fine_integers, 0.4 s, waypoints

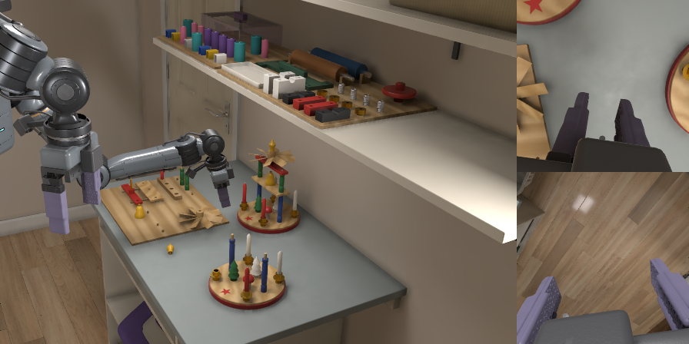R 541 -374 582, 0 0 -100, 0 -100 0, 94. L 541 516 169, 19 10 -98, 43 -90 -1, 30. Base. Camera 1002 -1143 1043, -19 89 -41, 97 22 4
54057,-37410,58248,-31412,10,-3,9400,54140,51575,16906,-29954,-6736,-3153,2984,0,0,0

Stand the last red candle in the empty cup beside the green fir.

54015,-37396,58224,-31420,11,2,9400,44165,62030,16370,-28029,-10786,-3976,2983,13,3,0
